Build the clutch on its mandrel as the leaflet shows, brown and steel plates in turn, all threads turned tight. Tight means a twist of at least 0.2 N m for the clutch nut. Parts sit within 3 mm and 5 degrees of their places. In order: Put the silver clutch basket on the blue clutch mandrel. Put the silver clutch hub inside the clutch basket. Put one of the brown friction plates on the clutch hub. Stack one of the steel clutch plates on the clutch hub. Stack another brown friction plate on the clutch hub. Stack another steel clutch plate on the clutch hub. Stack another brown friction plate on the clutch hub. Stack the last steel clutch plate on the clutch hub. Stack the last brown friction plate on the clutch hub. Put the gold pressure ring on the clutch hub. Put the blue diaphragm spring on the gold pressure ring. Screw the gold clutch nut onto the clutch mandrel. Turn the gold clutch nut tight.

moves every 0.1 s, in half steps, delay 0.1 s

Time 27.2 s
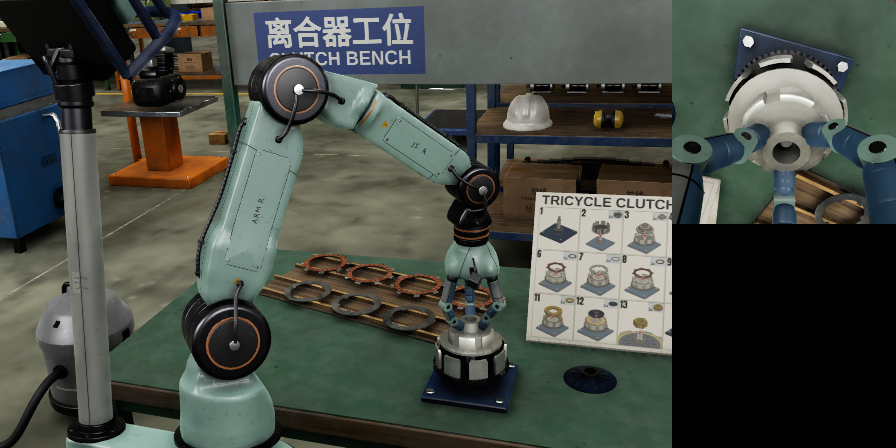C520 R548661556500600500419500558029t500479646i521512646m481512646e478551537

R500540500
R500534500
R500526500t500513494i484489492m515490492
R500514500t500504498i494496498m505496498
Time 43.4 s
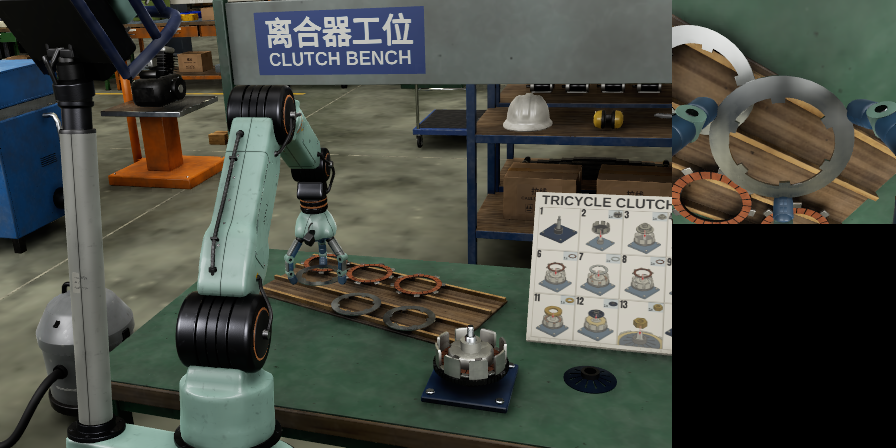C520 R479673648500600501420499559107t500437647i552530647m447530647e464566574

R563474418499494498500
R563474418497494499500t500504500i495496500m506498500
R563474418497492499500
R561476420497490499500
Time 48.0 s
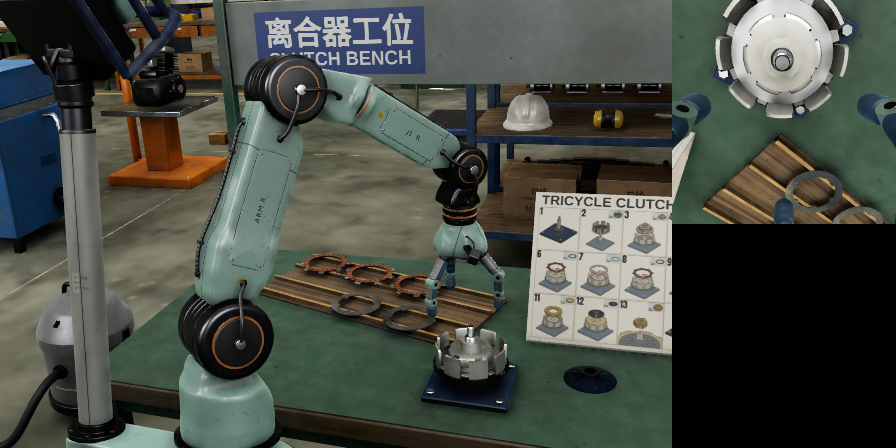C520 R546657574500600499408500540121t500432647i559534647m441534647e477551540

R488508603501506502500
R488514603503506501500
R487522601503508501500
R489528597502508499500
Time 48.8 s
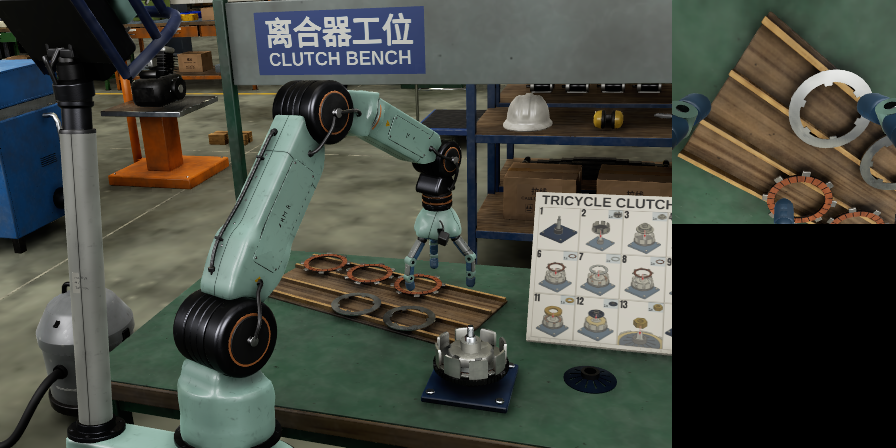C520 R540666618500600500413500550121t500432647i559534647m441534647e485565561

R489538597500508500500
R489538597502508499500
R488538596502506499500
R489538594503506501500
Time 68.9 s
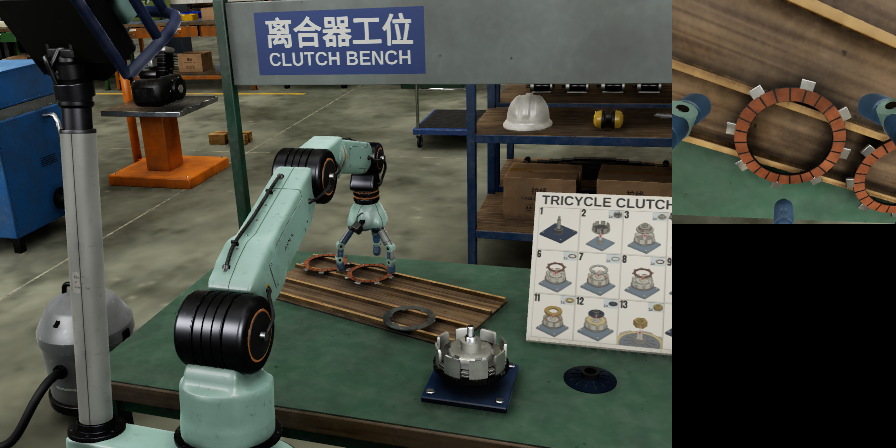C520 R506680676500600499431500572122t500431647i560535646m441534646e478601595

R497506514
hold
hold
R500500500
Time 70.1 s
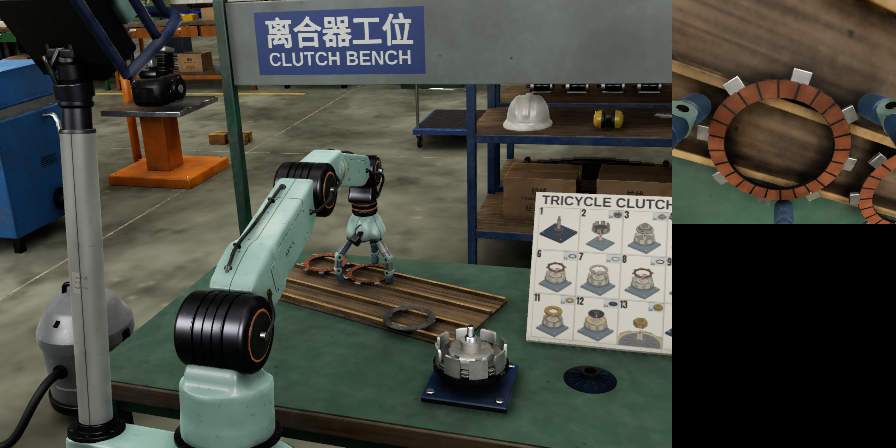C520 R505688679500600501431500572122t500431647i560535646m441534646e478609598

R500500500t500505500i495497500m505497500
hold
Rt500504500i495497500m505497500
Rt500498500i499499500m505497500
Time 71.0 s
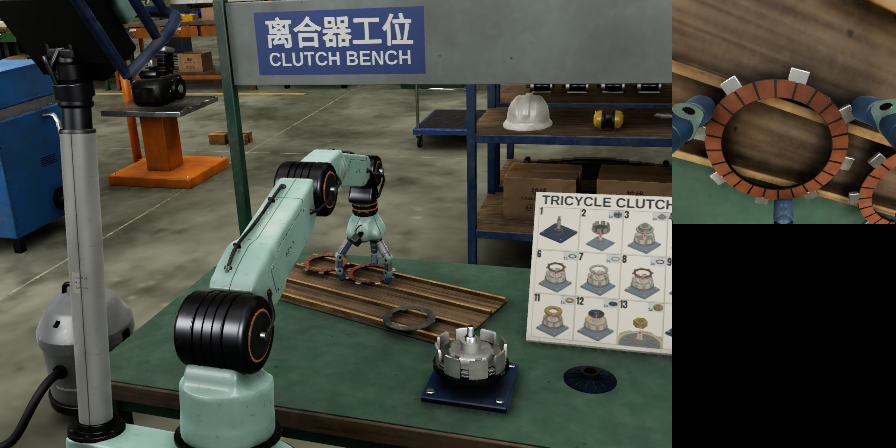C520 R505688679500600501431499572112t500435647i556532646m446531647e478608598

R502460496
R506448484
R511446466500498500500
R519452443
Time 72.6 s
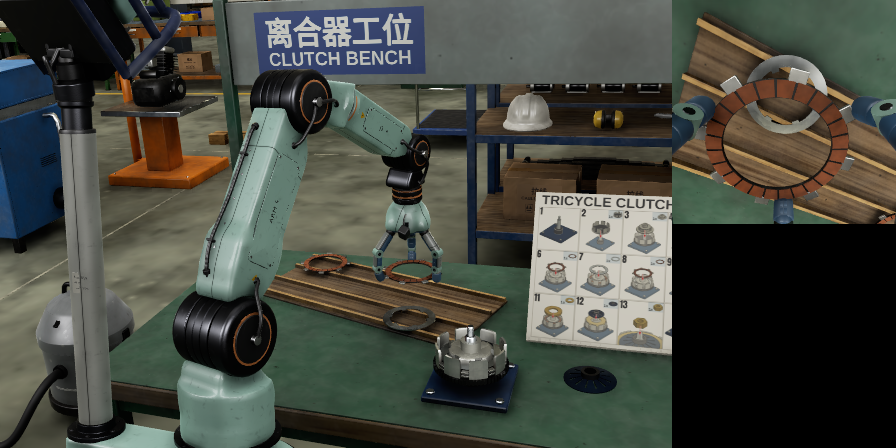C520 R527661616500600502422499563112t500435647i556532646m446531647e477559558

R535480401497494499500
R535484401498494501500
R533490400498494501500
R533494400497494499500
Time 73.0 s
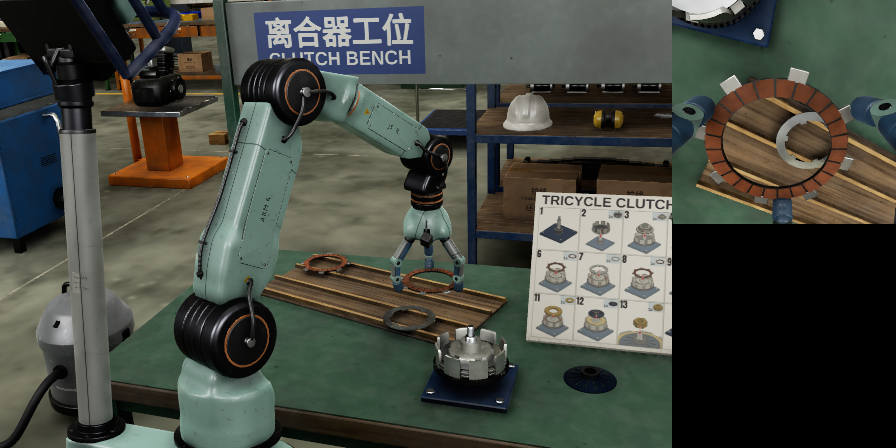C520 R535657594499600501420499559112t500435647i555531647m445530647e475553547

R532496401497496499500
R533498400499496498500
R533502400
R530506409
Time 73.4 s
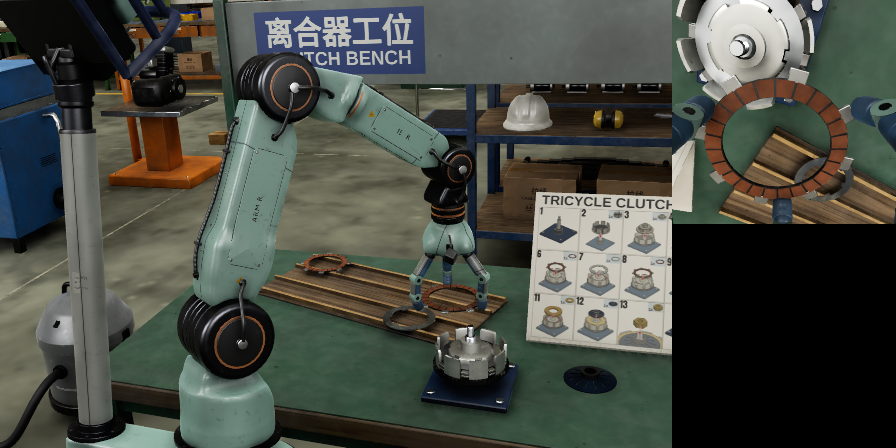C520 R542657572500600501418499557112t500435647i555531647m445530647e474550540

R525516420
R518538444
R511554470
R506548491
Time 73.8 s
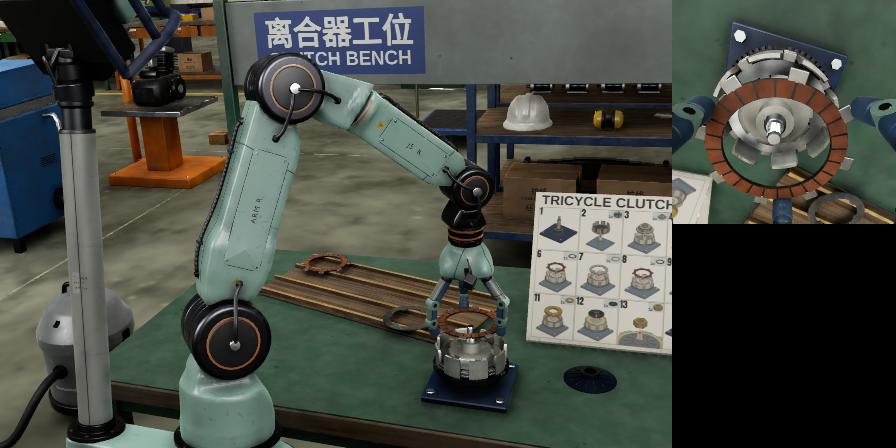C520 R546661558500600501418499557112t500435647i555531647m445530647e476550537

R502532499i495495501m505498500
R500516500
R500504500500498500500
hold
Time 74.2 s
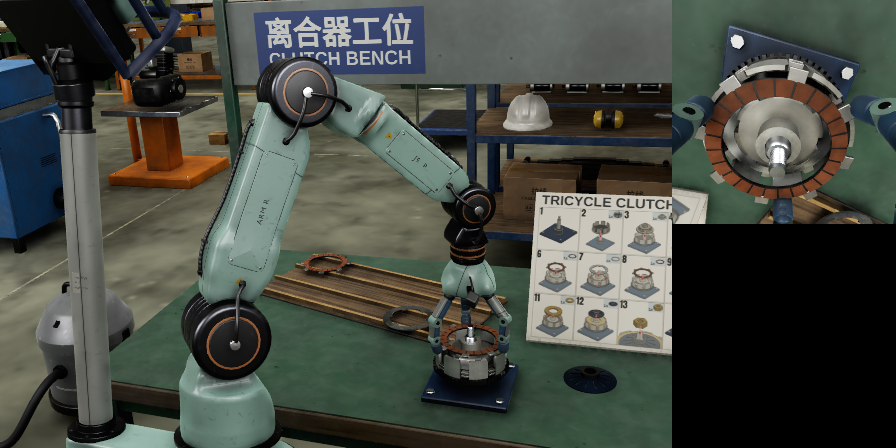C520 R547669556500600500418500557112t500434647i556530647m446530647e481552538

R498500501500500500500
hold
hold
R498500501500502500500t500503500i495498500m503498500
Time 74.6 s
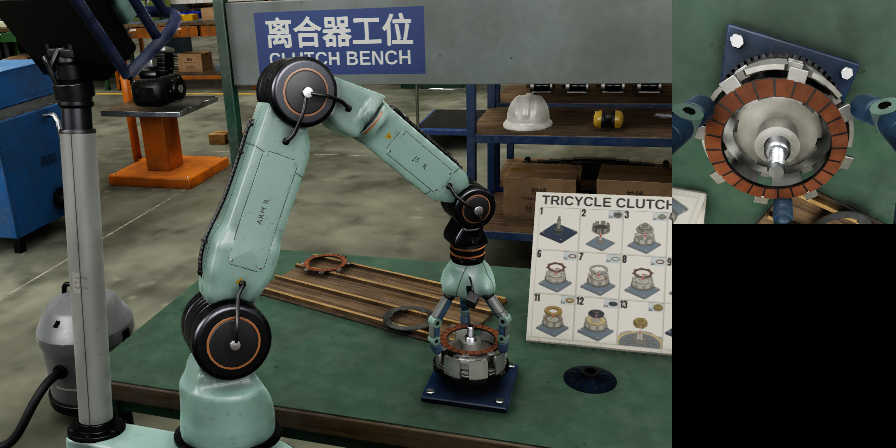C520 R547669556500600500417500556112t500434647i556530647m446530647e481552538

Rt500501500i498499500m501499500
Rt500499500i501500500m499501500
Rt500497500i503501500m497502500
Rt500496500i504502500m496502500
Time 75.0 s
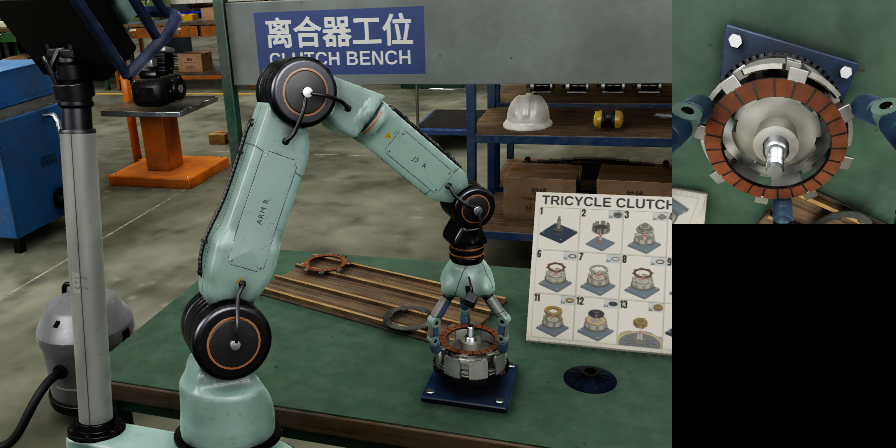C520 R546669557500600500418500557114t500433647i557531647m445531647e481552538

Rm497502500
Rm497502500
Rt500501500i500501500m498502500
Ri500501500
Ri500501500
Ri500501500
Ri500501500
hold
R500496500
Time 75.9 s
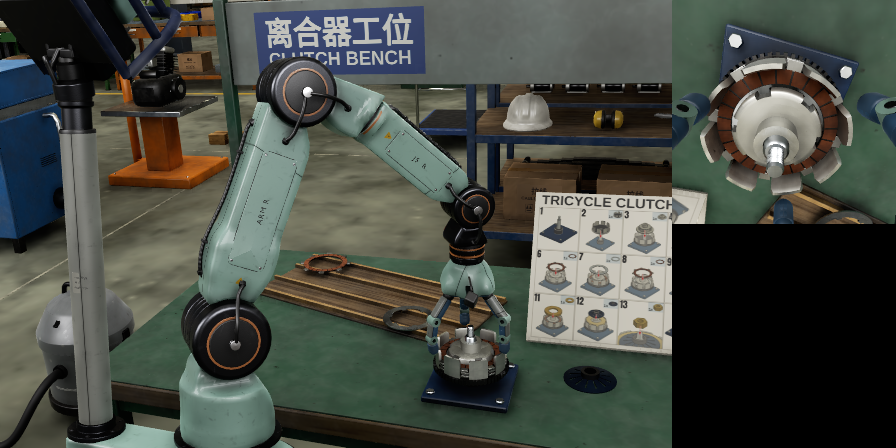C520 R546669557500600500418500557122t500431647i560534647m440534647e481552538

R500480500
R498462504
R492450520
R486446543
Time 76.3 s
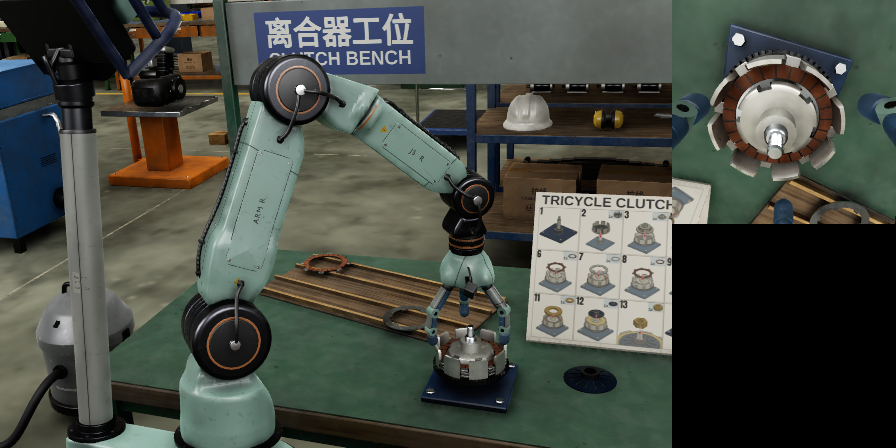C520 R546663557500600500418500557122t500431647i560534647m440534647e478551537

R478466568
R472486587
R470500598500502500500
R468506599
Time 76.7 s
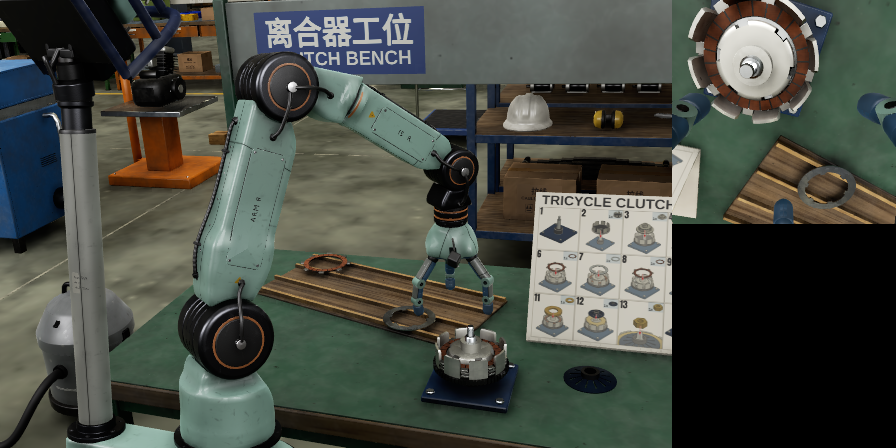C520 R541657573500600500418500557122t500431647i560534647m440534647e474550539

R469518596501502502500
R468528592501504502500
R470542588
R470552583503502501500
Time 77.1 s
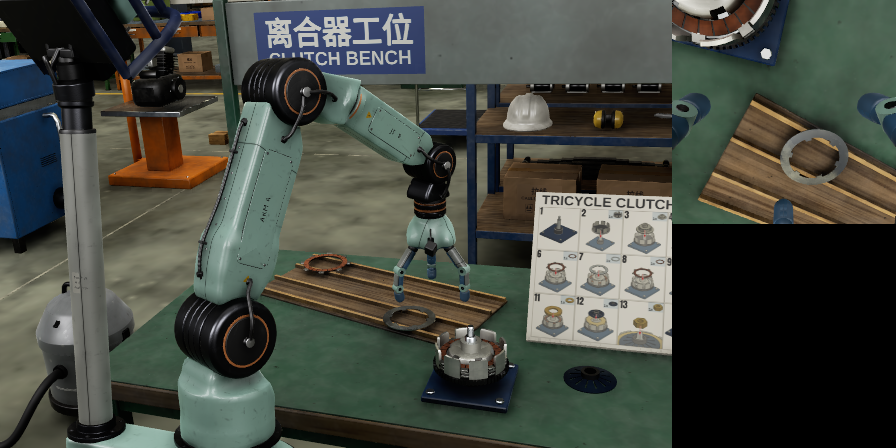C520 R534661594500600499419501559122t500431647i560534647m440534647e476553546

R472562580503504501500
R473564574
R478560563
R480550552500502500500
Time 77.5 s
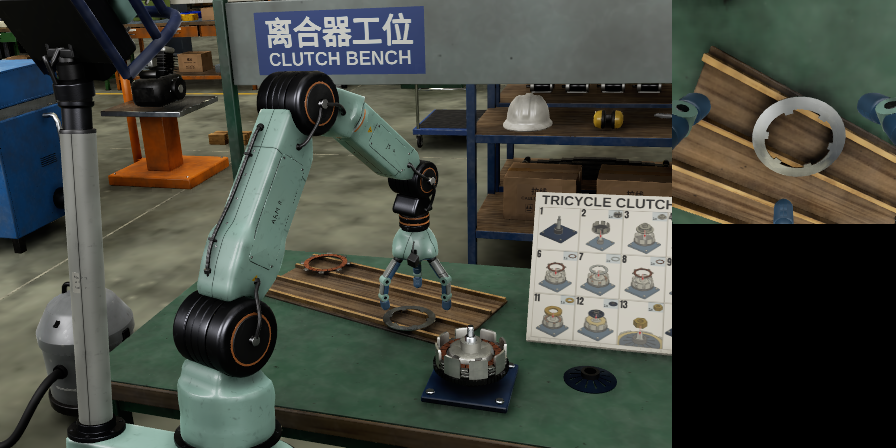C520 R528674611500600500420500560122t500431647i560534647m440534647e480560557

R486536536
R491520523
R498510511
hold
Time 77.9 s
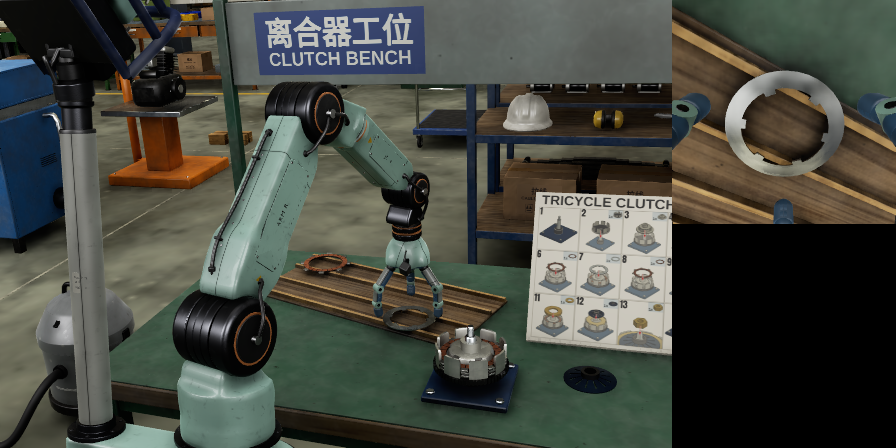C520 R525681619500600499421500561122t500431647i560534647m440534647e482566565

R500500500
hold
R500502500
R499516498
R499530498503500501500
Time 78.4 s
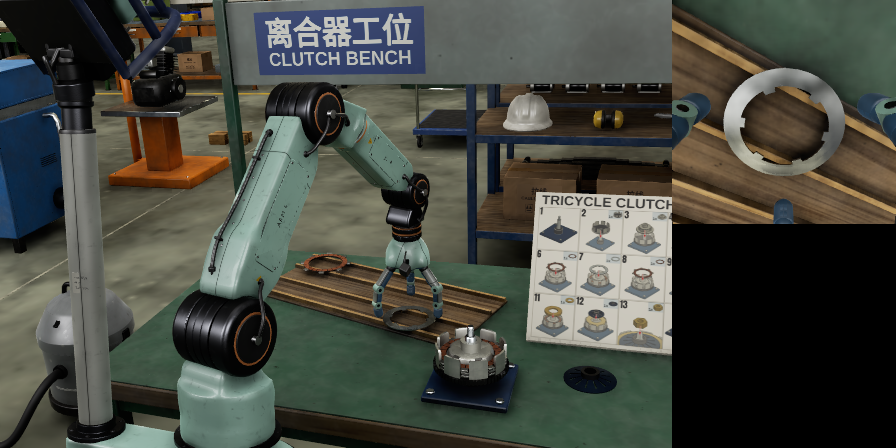C520 R525682619500600500421500561122t500431647i560534647m440534647e482566565

R500532500
R500526500
R499514498
hold
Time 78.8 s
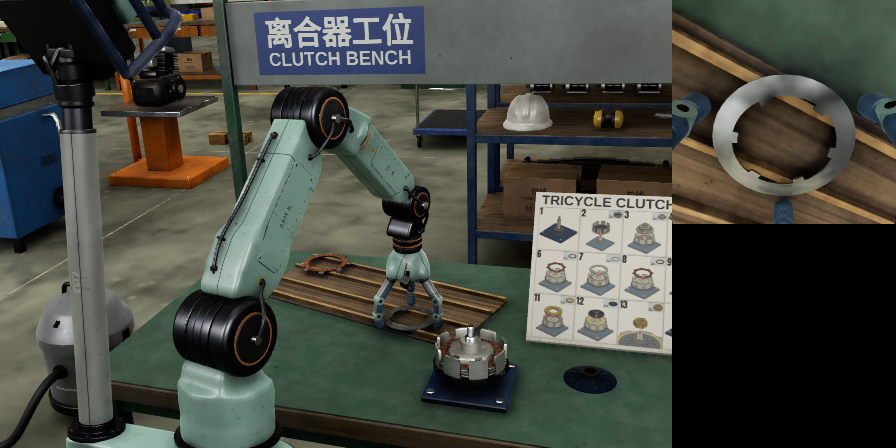C520 R525687619499600501421499561122t500431647i560534647m440534647e484568567

hold
Rt500505500i496498500m504498500
hold
Ri496498500m504498500
Rt500502500i496498500m504498500
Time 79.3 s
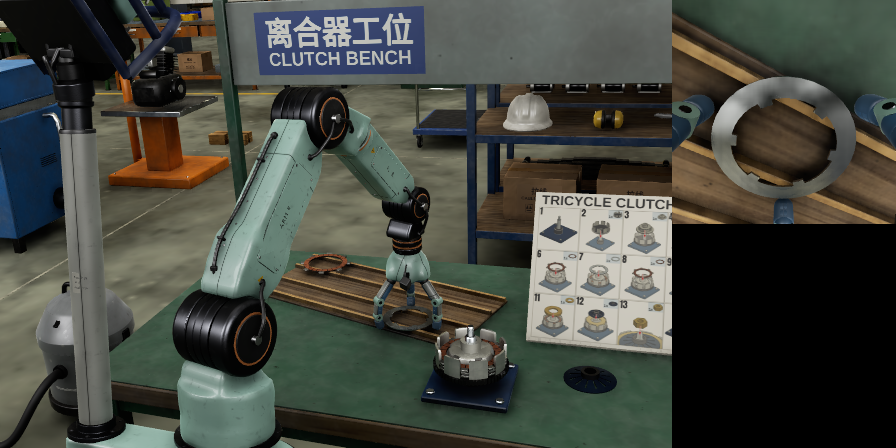C520 R525688618500600501421499561116t500435647i557533647m443532647e484568567

Ri496498500m504498500
Rt500502500i496498500m504498500
Rt500503500i499500500m501500500
Rt500500499i499500500m501500500
Rt500502500i494497501m506497501
Rt500503501i492495501m508496501
Rt500505501m508495501
Rm507496500
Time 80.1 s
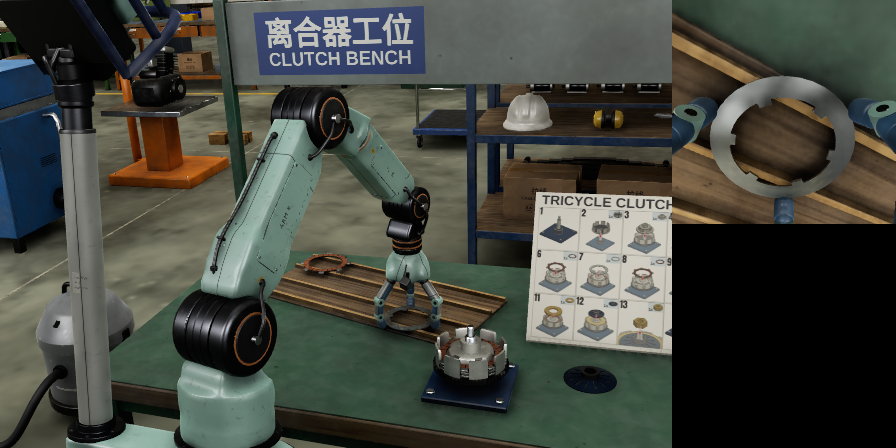C520 R525688618500600501421499561107t500437647i553530647m447530647e484568567

hold
hold
R500482500
R502460499
R505444489
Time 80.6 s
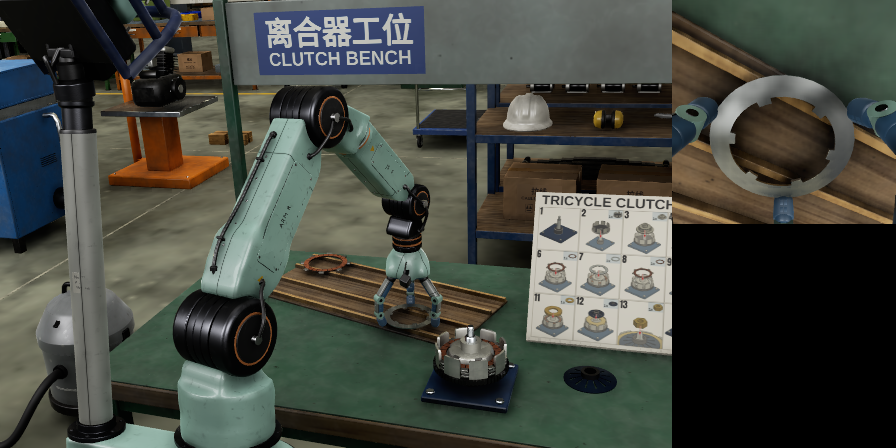C520 R525685618500600501421499561107t500437647i553530647m448530647e483568566

R509438477
R515438458
R521438442
R527438429
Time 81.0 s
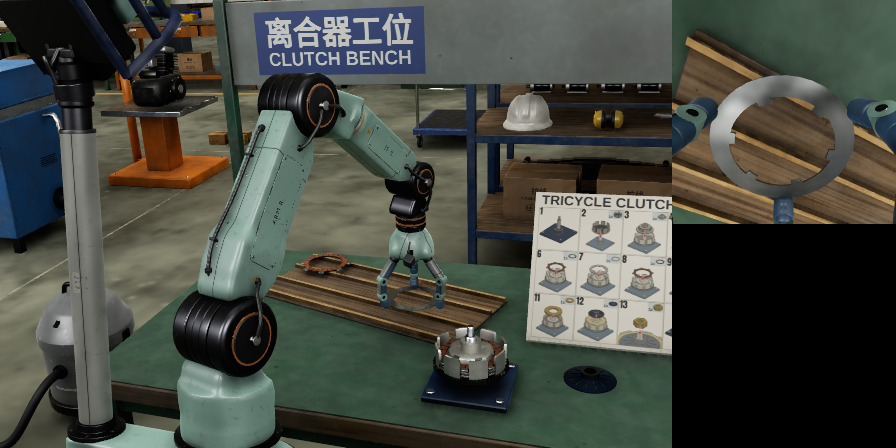C520 R527674613500600501421499561107t500437647i553530647m448530647e480561559

R530442419
R534450414497498499500
R536458410
R534470407
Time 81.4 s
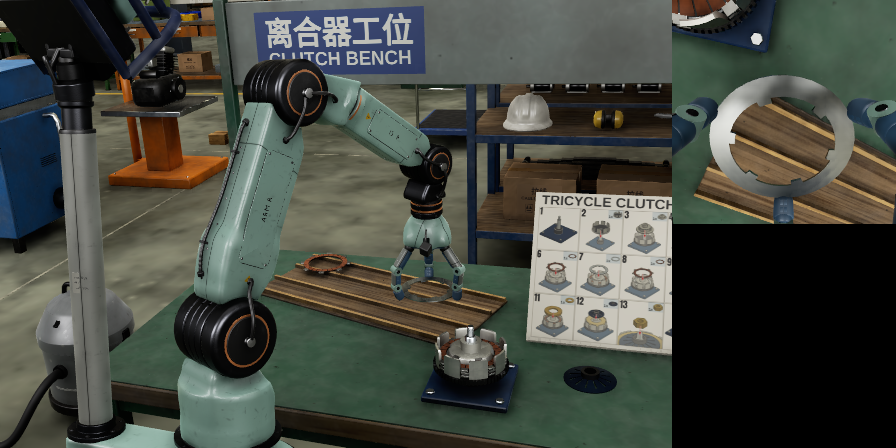C520 R534660594500600501420499561107t500437647i553530647m448530647e476554548

R534480404
R537490402
R537498402
R535506409
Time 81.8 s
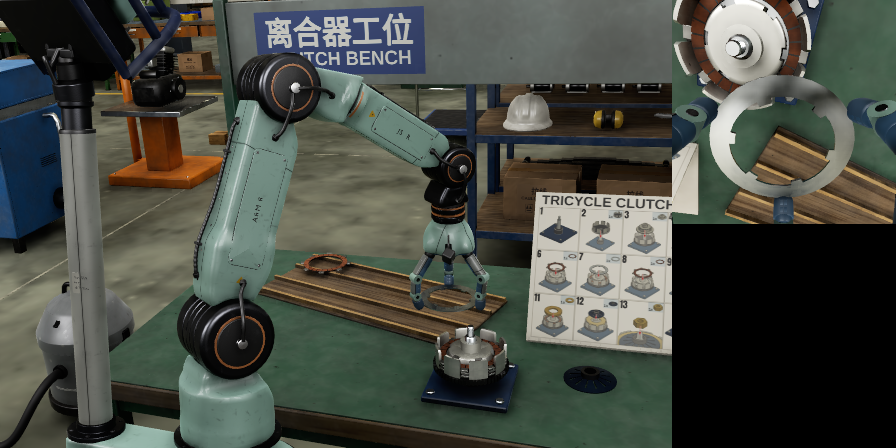C520 R542657572500600501420499560107t500437647i553530647m448530647e474550540

R528518420
R521538445
R511554470
R505548489
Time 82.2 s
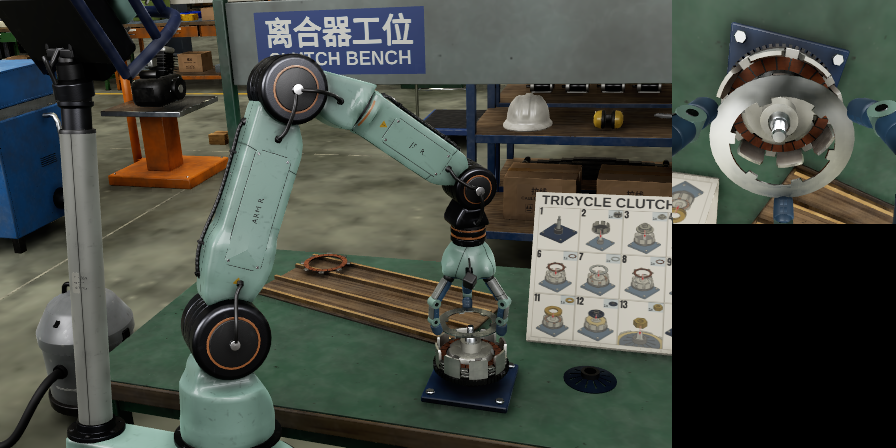C520 R547662557500600500420499560107t500437647i553530647m448530647e477551537

R501532497500498500500
R498516501
hold
hold
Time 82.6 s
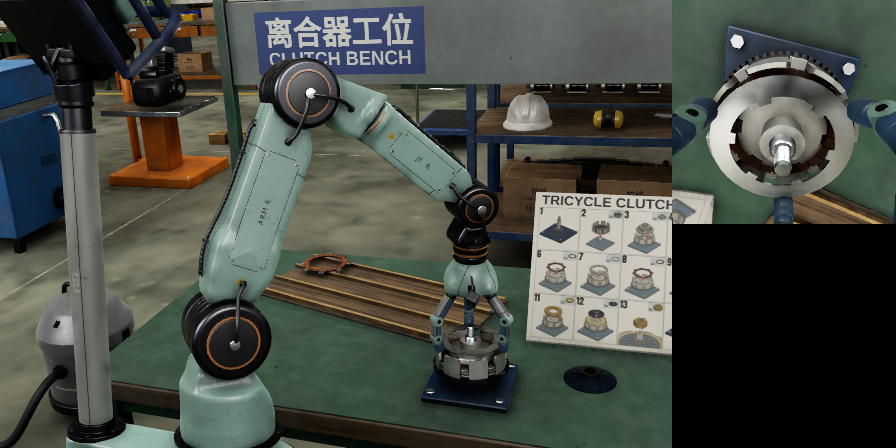C520 R548669557500600500420499560107t500437647i553530647m448530647e482553538

hold
Rt500503500i497498500m503498500
Rt500499500i500500501m500500501
Rt500498500i502501500m498501500
Rt500496500i503502500m497502500
Rt500495500i505503500m495503500
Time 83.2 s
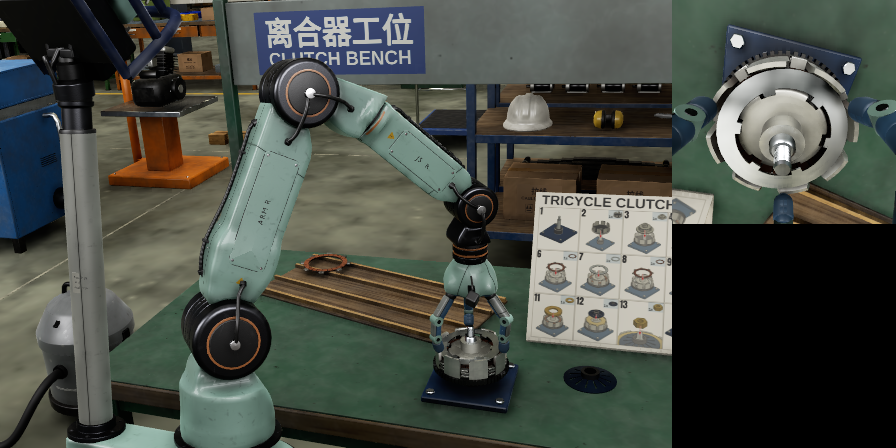C520 R548669557500600500420500560110t500436647i554531647m446530647e482553538

Rt500497500m495503500
Rm497502500
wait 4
R502498499t500513500i491495500m510495500
hold
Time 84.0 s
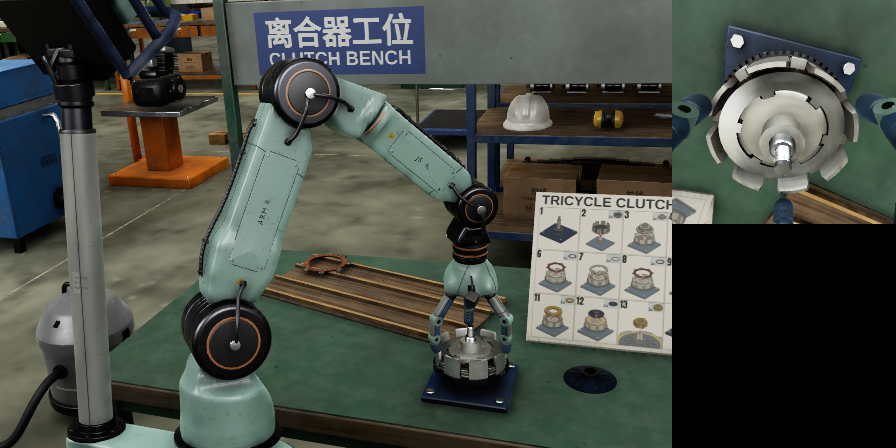C520 R548669557500600500420500560120t500432647i559533647m441533647e482553538

R503498501i491495499m510495499
Rt500504499i491495499m510495499
R500500500t500503500i490495500m510494500
Rt500504500i495498500m505497500
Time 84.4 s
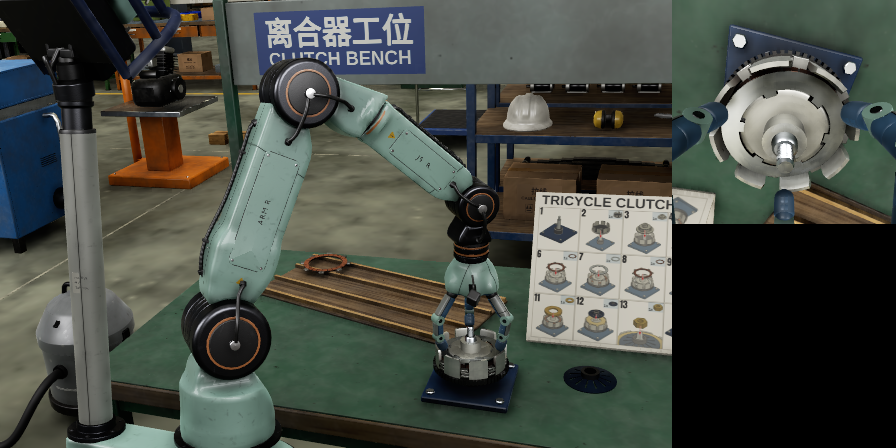C520 R548668557500600500420500560093t500445647i548527646m453527646e482553538

Rt500507500i495498500m504497500
Rt500508500i496498500
Rt500504500i489493499m511494499
Rt500503500i498499500m501499500
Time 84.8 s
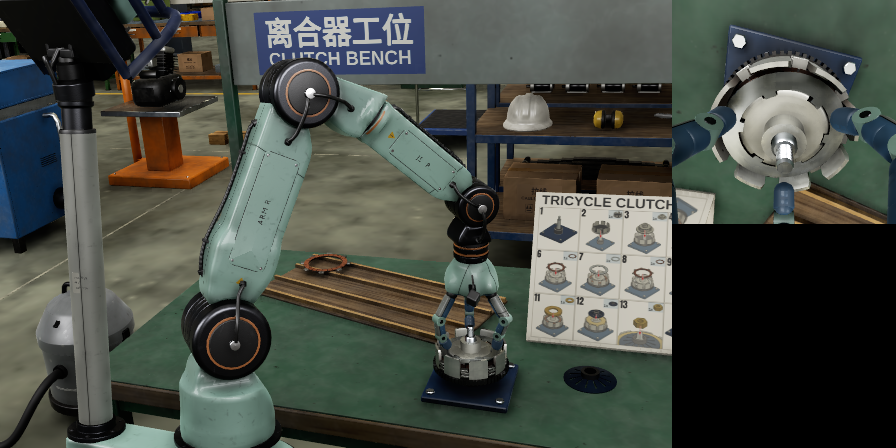C520 R548668557500600500420500560078t500452647i540524647m460523646e482553538

hold
Rm496502501
R500508500i502501500
R500514500
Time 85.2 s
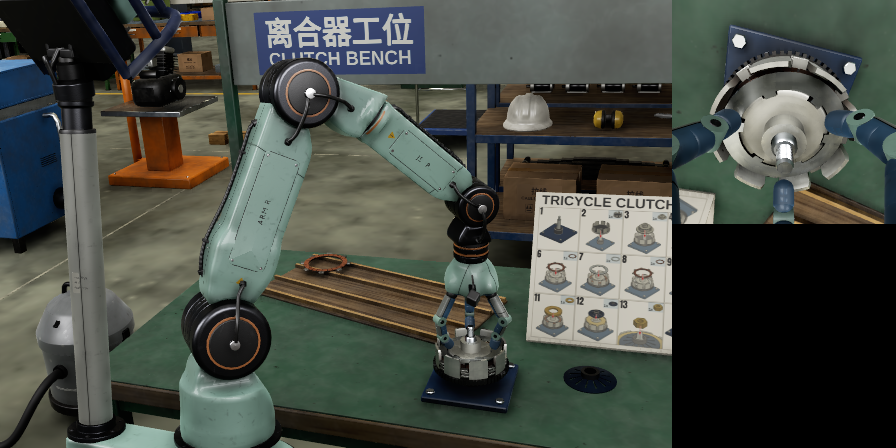C520 R548668557500600500420500560073t500455647i538522647m462522646e482553538

R500514500
R500510500
R500506500
R501504497500502500500
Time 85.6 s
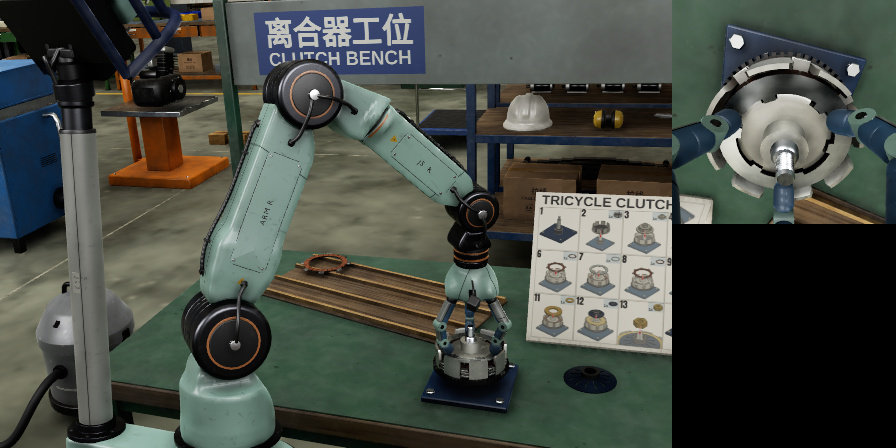C520 R548671557500600500420500560074t500455647i539522646m461522647e483553539

hold
R502504496t500499500
hold
R499502496500502500500
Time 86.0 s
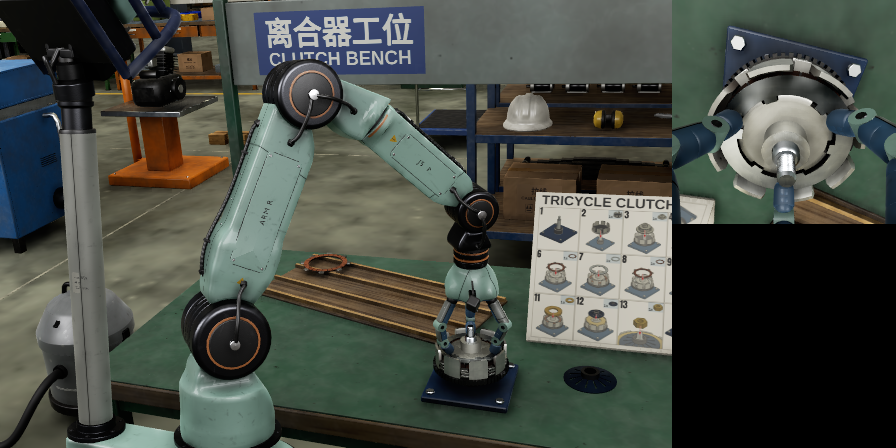C520 R548671556500600500420500560073t500456646i539522646m461522647e483553539

R501494497t500498500
R501486497t500498500
R500488500
R500494500
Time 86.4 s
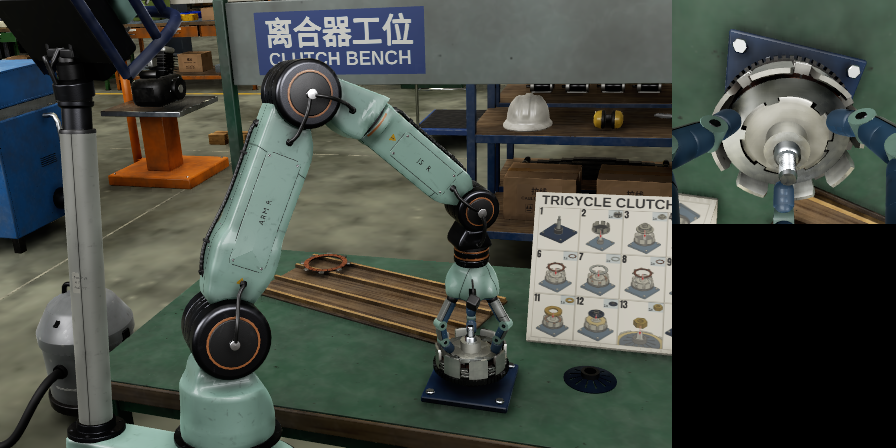C520 R548669556500600500421500561074t500455646i539522646m461522647e482553538

Rt500501500
hold
hold
R498506504
R497512507
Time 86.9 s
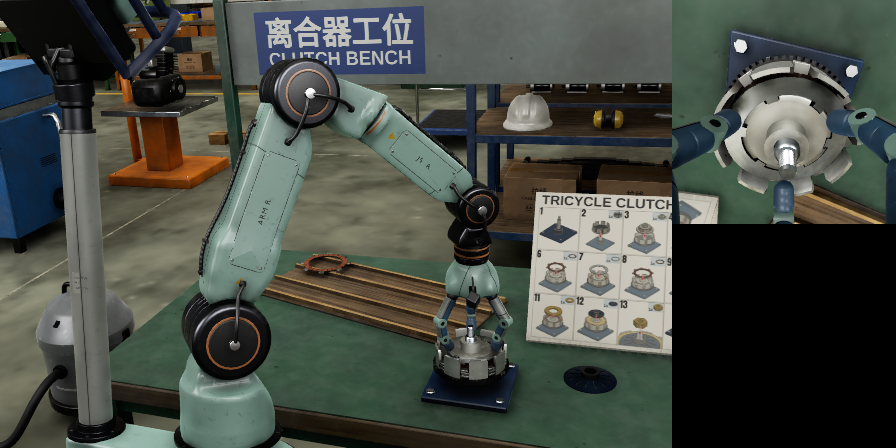C520 R548669556500600500421500561074t500455646i539522646m461522647e482553538

R499512506
R499510503
R500506500
R501502497
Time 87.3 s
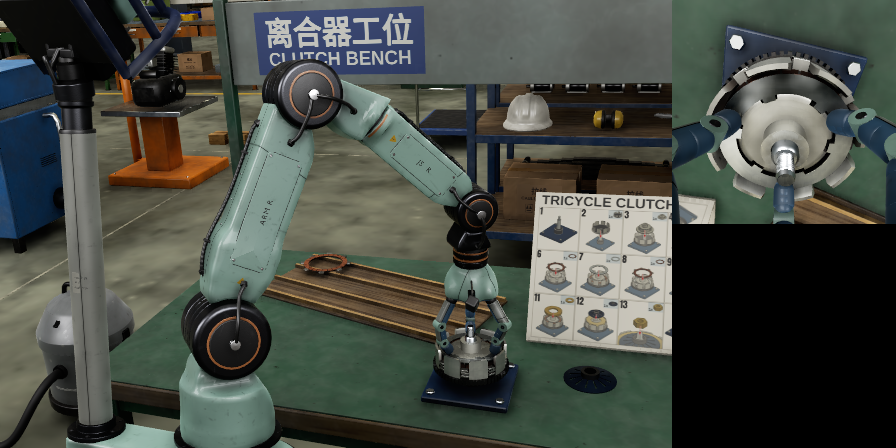C520 R548671557500600500421500561074t500455646i539522646m461522647e483553539

hold
R499502496t500499501
R499502496
R499500496
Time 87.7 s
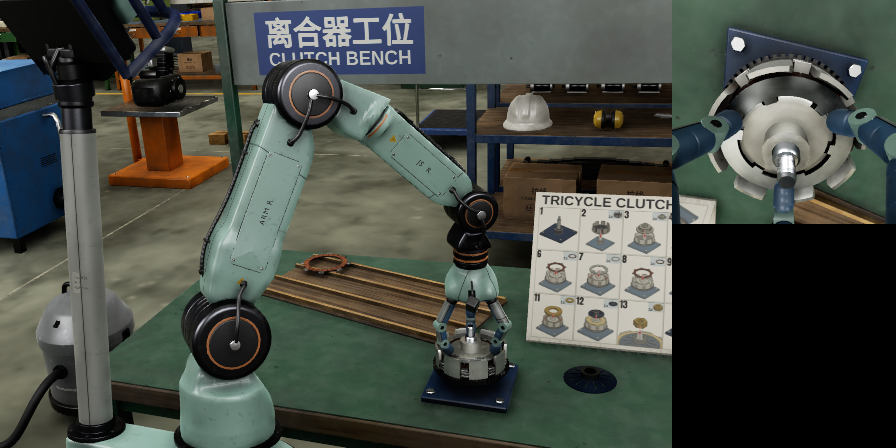C520 R548671556501600500421501561073t500456646i539522646m461522647e483553539

R501494497
R502486499t500498500
R500488500
Rt500500499
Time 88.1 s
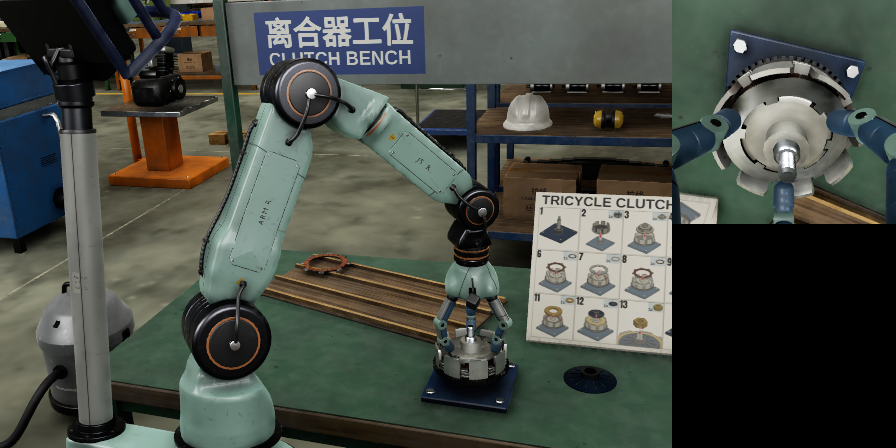C520 R548669556500600500421500561075t500454647i539522646m461522647e482553538

Rt500501500
Rt500501500
hold
R499504503
R497510507
R499512506
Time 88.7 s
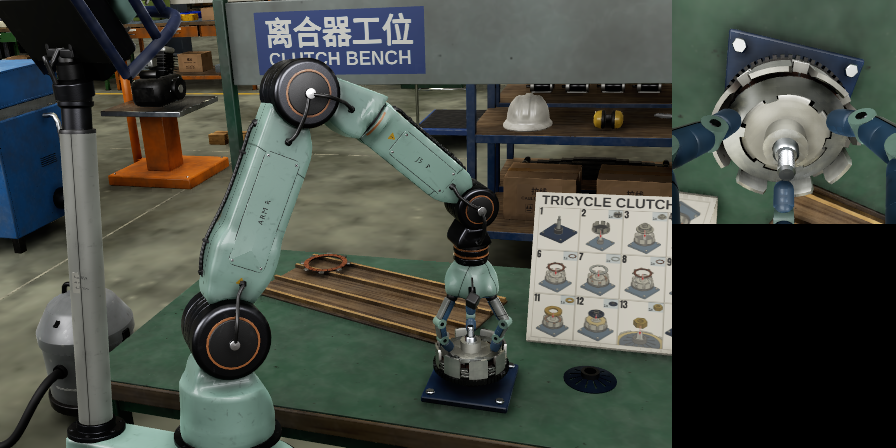C520 R548669556500600500421500561074t500455647i539522646m461522647e482553538

R499510503
R500506500
R501502497
hold
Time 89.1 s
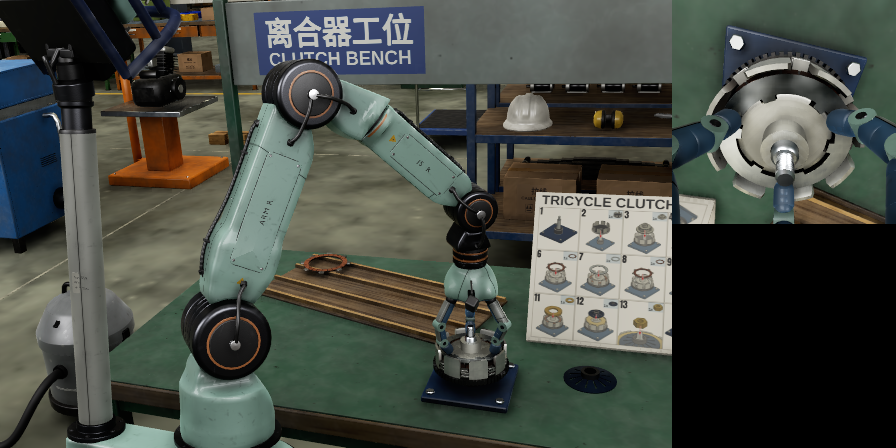C520 R548671557501600500421501561074t500455647i539522646m461522647e483553539

R501502497
R501502494
Rt500499500
R501492497
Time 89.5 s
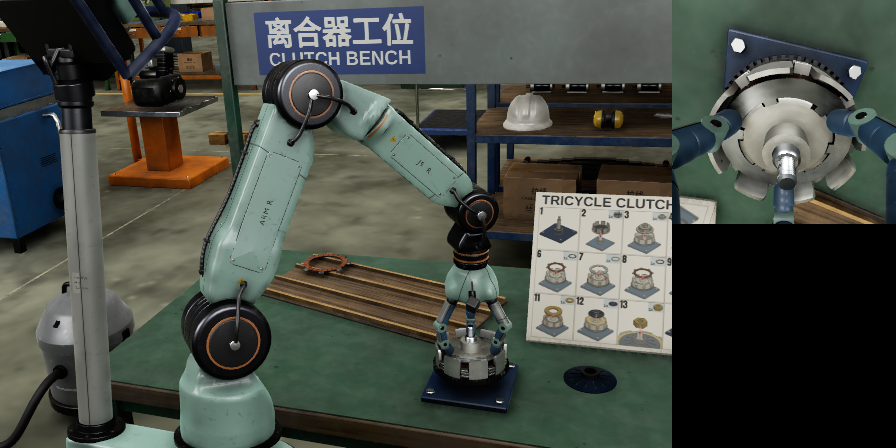C520 R548671556500600500421500561074t500455647i539522646m461522647e483553539

R500484500
R500486500
hold
hold
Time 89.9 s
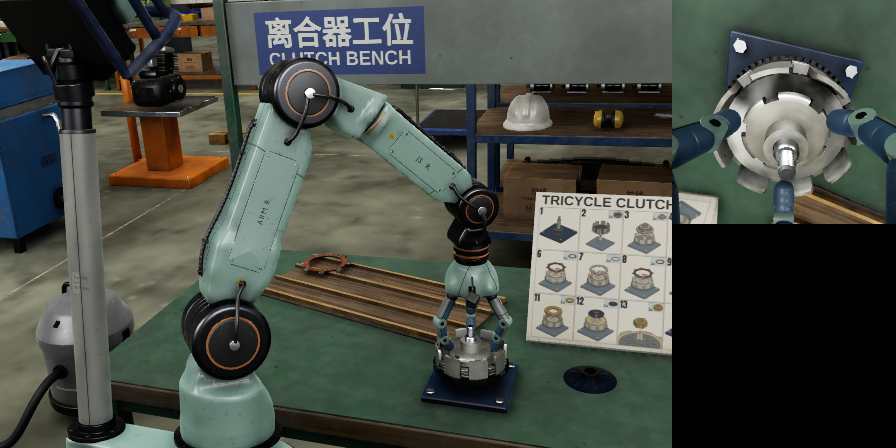C520 R548669556500600500421500561074t500455647i539522646m461522647e482553538

hold
R500482500t500488500i511506500m490506500
R500460500t500478500i521512500m479512500
R500444500t500480500
R500440500t500488500
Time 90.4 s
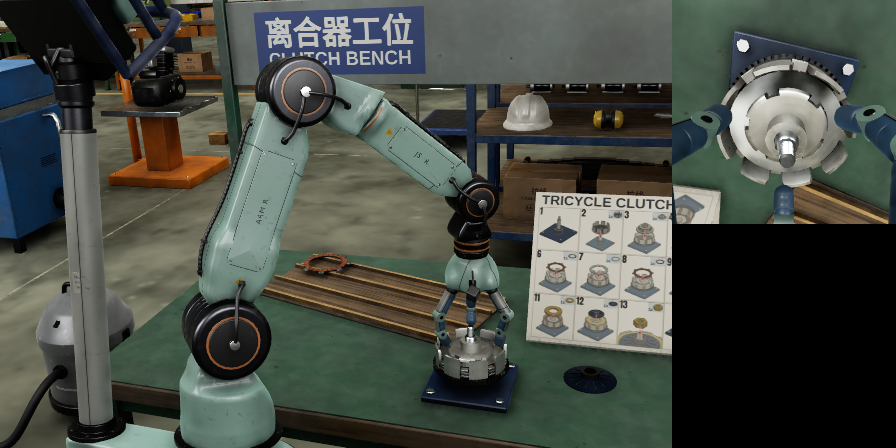C520 R549664556500600500421500561097t500443647i549528647m451528648e479551537

R500452500
R500470500
R500486500
hold
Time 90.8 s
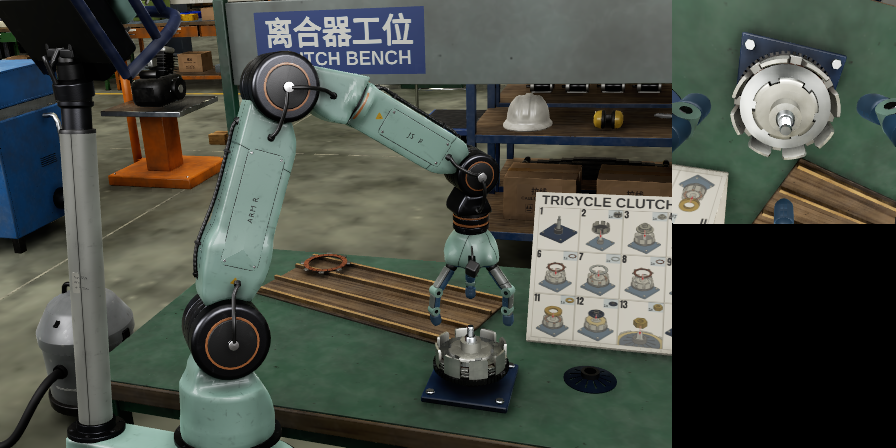C520 R548654556500600500421500561122t500431647i559534647m440534647e475549535

hold
B501500500
B509503500
B521507500
B529510500
